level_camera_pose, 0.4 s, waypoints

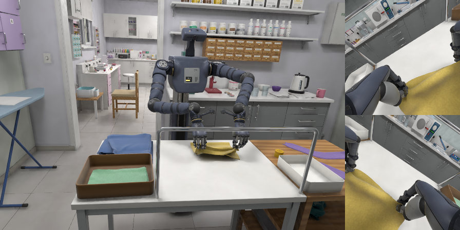R 194 538 1106, 13 99 2, 13 0 -99, 0, tips 17 35 124, 22 50 126, 7 50 126, -13 47 122, -28 49 109. L 377 534 1118, -14 99 -3, -11 2 99, 0, tips 16 -39 122, 20 -46 124, 4 -48 126, -13 -47 121, -28 -49 109. Base. Camera 614, 1 31 95, 100 -4 0
R548635526513599502513500401000t500500500i500500500m500500500r500500500l500500500 L594634530486599497489502599000t500500500i500500500m500500500r500500500l500500500 B500500500

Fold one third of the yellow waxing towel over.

R548627532514599498514496401000t502532486i497480491m499489494r500501500 L593626536487599495491504600000t502477489i498516492m501509495
